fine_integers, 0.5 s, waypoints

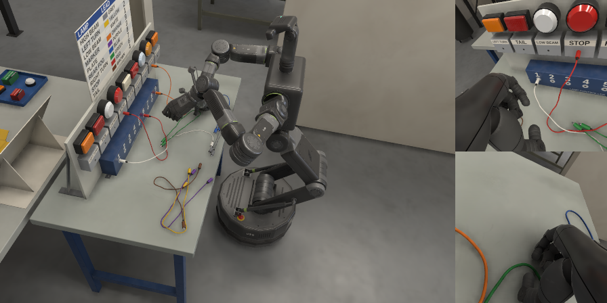R 422 -26 -4, 20 -5 -98, -23 -97 0, 11, tips 18 28 106, 17 66 108, 6 44 74, -10 40 66, -21 39 60. L 432 333 277, 23 -26 -94, -76 -65 0, 18, tips 17 -24 106, 17 -70 108, 7 -44 74, -10 -40 66, -21 -39 60. Base. Camera 57 1428 1299, 8 -68 -73, -98 -20 8
42200,-2633,-436,30763,-3613,3181,1122,1756,2838,10608,1742,6565,10751,645,4355,7415,-970,4022,6639,-2107,3894,5971,43188,33348,27731,26873,-12276,4821,1831,1662,-2362,10643,1698,-7031,10764,655,-4356,7437,-966,-4009,6631,-2122,-3876,5974,0,0,0

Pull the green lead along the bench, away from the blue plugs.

42241,-2625,-433,30762,-3617,3182,146,1754,3313,10605,1841,5595,10759,643,4364,7434,-973,4030,6641,-2084,3885,5972,43199,33327,27736,26881,-12287,4827,1856,1654,-2347,10649,1646,-7060,10806,657,-4357,7448,-967,-4012,6647,-2086,-3887,5964,-2,17,0
